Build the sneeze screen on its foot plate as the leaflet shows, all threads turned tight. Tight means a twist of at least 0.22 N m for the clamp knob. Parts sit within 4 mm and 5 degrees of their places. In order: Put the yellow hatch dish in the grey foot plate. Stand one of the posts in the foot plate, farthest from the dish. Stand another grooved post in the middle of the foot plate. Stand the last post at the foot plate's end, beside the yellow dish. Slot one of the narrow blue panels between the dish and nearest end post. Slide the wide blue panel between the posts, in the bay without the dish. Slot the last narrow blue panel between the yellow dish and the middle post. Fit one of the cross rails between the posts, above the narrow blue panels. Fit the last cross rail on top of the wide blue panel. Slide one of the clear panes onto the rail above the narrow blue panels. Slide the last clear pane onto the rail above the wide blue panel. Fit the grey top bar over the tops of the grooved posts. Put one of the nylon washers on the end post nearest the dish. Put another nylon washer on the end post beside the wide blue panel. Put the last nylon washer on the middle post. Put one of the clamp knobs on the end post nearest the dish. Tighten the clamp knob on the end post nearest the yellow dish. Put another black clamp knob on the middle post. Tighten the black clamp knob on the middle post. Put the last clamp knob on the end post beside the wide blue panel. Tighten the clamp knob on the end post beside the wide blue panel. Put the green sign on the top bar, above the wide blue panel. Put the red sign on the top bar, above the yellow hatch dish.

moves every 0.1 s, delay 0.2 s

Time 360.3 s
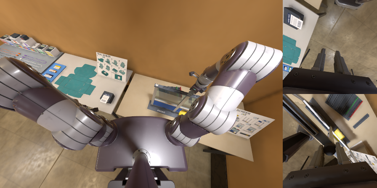C562 R592655335499600501584500554035e568543299 L402662294478597504500504400028e431540280 E500562

R500499499499553500500
R501499499499545500500
R501499499499524500500
hold
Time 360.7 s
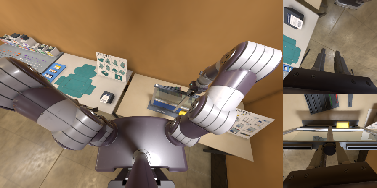C562 R592655335499600500597501477035e568543299 L402662294478597504500504400028e431540280 E500562

R501499499500501499500
hold
hold
R500499499500498500510
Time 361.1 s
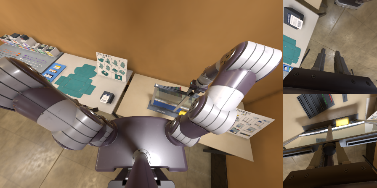C562 R592655335499600500593501464035e569543299 L402662294478597504500504400028e431540280 E500562

R501500499500493500509
R501500499500475500500
R500500499501456500500
R499499499501448500500
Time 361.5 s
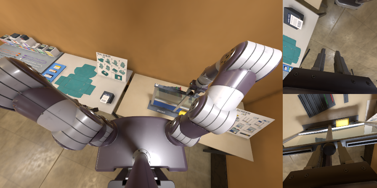C562 R592655335499600500596501474044e568543299 L402662294477597504500504400028e431540280 E500562

R499499499500446500500
R500499499500445500500
R500499499501446501500
R500500499501447501500
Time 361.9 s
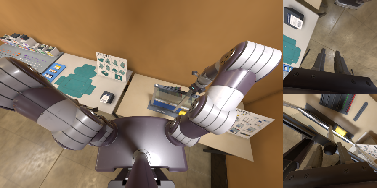C562 R592655335500600500587500550044e568543299 L402662294477597504500504400028e431540280 E500562

R500500499500446500500
R500499499500446500500
R499499500500446501500
R500499500500446501500
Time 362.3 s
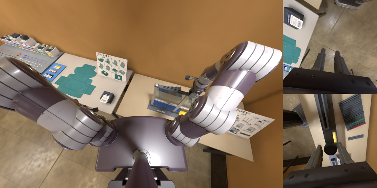C562 R592655335500600500523500597044e568543299 L402662294477597504500504400028e431540280 E500562

R500500499501446500500
R500500499501445500500
R500499499500446500500
R500499499500446500500
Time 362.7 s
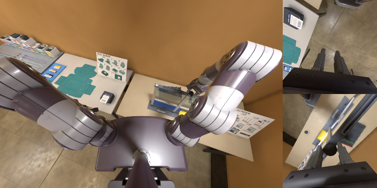C562 R592655335500600500444500583044e568543299 L402662294477597504500504400028e431540280 E500562

R500499499500446501500
R500499499500447501500
R500500500501447500500
R500500500501446500500
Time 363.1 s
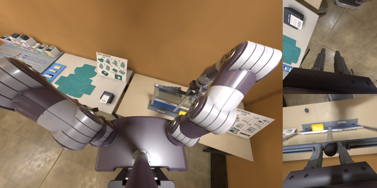C562 R592655335499600500401499515044e568543299 L402662294478597504500504400028e431540280 E500562

R500499499500446500500
R500499499500446500500
R500499499501446500500
R500500499501446501500
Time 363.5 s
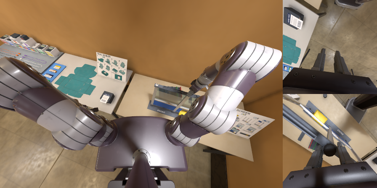C562 R592655335500600500415499447044e568543299 L402662294477597504500504400028e431540280 E500562

R500500499500446501500
R500499500500446500500
R499499500501446500500
R499499499501446500500
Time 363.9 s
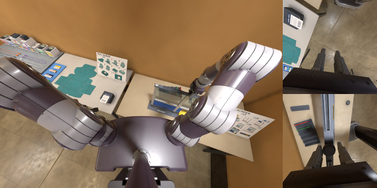C562 R592655335499600499491499400044e569544299 L402662294477597504500504400028e431540280 E500562

R500499499501450500482
R500499499500470500500
R500500499500495500500
R501500499500523500500
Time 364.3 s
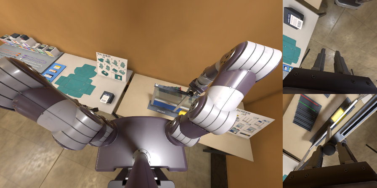C562 R592655335500600500562500422035e568543299 L402662294478597504500504400028e431540280 E500562

R501500499500543500500
R501500499500551500500
R501500499500552500500
R501500499499551500500
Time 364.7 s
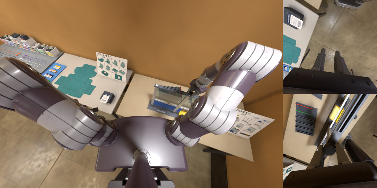C562 R592655335499600500526500403035e569543299 L402662294478597504500504400028e431540280 E500562

R501500499499551500500
R501500498499551499500
R501499498499552499500
R501499498499552500500
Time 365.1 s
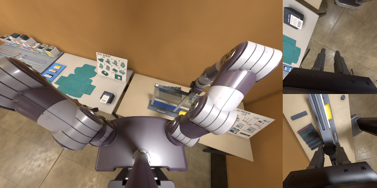C562 R592655336499600501451500413035e569543299 L402662294478597504500504400028e431540280 E500562

R501499499499551500500
R501499498499551500500
R501499498499551500500
R501499498499552500500
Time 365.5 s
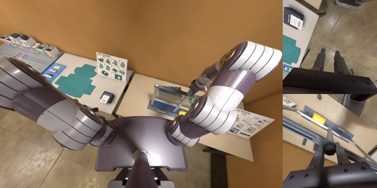C562 R592655335500600500404500473035e568543299 L402662294478597504500504400028e431540280 E500562

R501499499500552500500
R501499499500551500500
R501499499499552499500
R500499499499552499500
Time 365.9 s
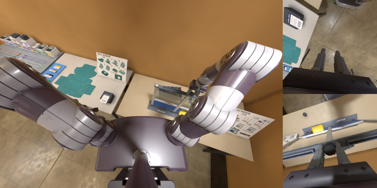C562 R592655335499600500408499540035e569543299 L402662294478597504500504400028e431540280 E500562

R500499498499551499500
R500499498499551500500
R500499499500552500500
R500499499499553499500
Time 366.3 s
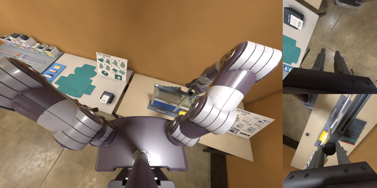C562 R592655335499600500471500596036e568543299 L402662294477597504500504400028e431540280 E500562

R500499499499553499500
R500499499500553500500
R500500499500549500500
R500500499499530500500
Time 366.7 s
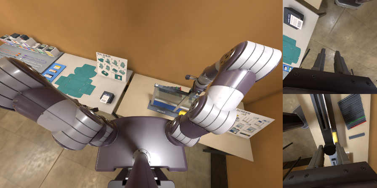C562 R592655335500600500547500588036e568543299 L402662294477597504500504400028e431540280 E500562

R499500499499512500500
hold
R500499499
R500499499500504500500
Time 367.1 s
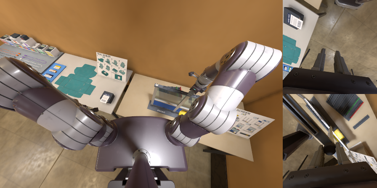C562 R592655336499600500576500565035e568543299 L402662294477597504500504400028e431540280 E500562

R500499499500522500500
R500499499500542500500
R500499499499551500500
R500500499499549500500
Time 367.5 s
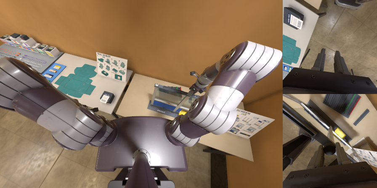C562 R592655335499600500588501547036e568543299 L402662294478597504500504400028e431540280 E500562

R500500500500531499500
R500500500500512500500
hold
hold
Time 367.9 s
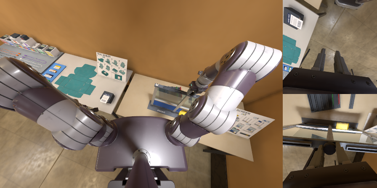C562 R592655335500600500600500493035e568543299 L402662294478597504500504400028e431540280 E500562

R500499499500519500500
R500499499500534500500
R500499499500525500500
R501499499500510500500
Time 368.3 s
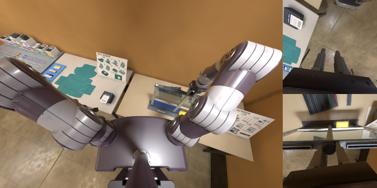C562 R592655335499600500597501474036e568543299 L402662294478597504500504400028e431540280 E500562

hold
hold
R501500500500501500525
hold
